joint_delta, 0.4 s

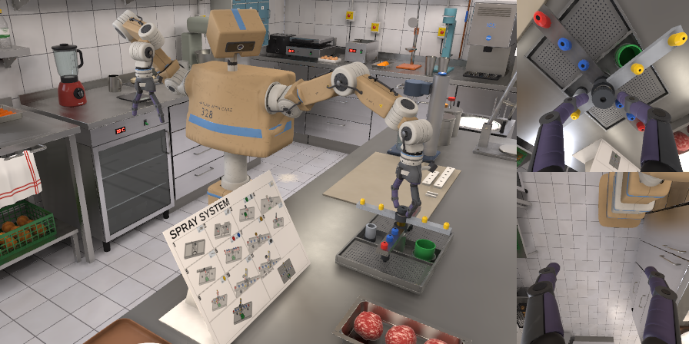R joints 150 27 -110 119 -71 49 92, 288 -192 289, 0 0 -100, 0 100 0, 126, tips 0 -74 146, 0 74 147. L joints -30 127 -61 60 13 62 -9, 197 764 153, 1 -1 -100, 62 79 0, 43, tips 0 30 146, 0 -29 147. Torso joints 550. Base. Camera 1407 1064 774, -76 -51 -40, -56 83 1

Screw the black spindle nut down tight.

L533487584500271502841501t500500500i500499500
